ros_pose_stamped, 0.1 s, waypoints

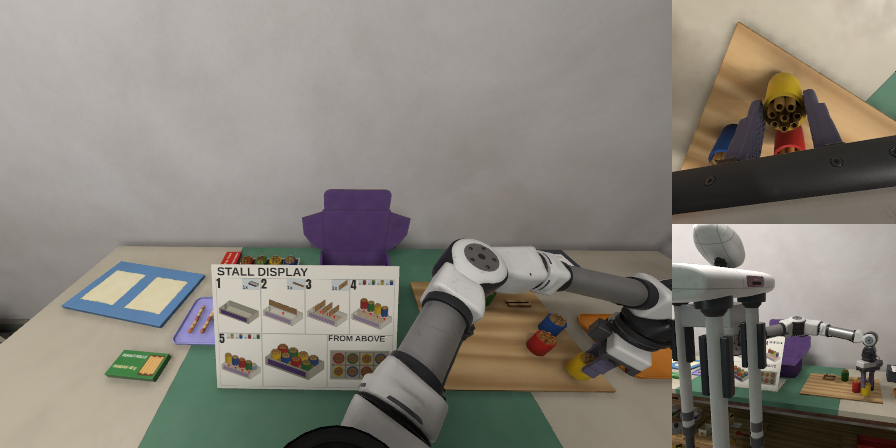R 488 -580 929, 0 1 -100, -69 72 0, 38. Base. Camera 258 0 1482, 81 0 -58, 0 -100 0
pose: {position: {x: 0.4876, y: -0.5797, z: 0.9285}, orientation: {x: -0.373, y: 0.928, z: 0.003, w: 0.002}}
gripper: {position: 0.0382}
base: {forward: 0.0000, left: 0.0000, turn_left: 0.000}

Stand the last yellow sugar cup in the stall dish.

pose: {position: {x: 0.4881, y: -0.5796, z: 0.9539}, orientation: {x: -0.373, y: 0.928, z: 0.003, w: 0.001}}
gripper: {position: 0.0343}
base: {forward: 0.0006, left: 0.0006, turn_left: 0.000}
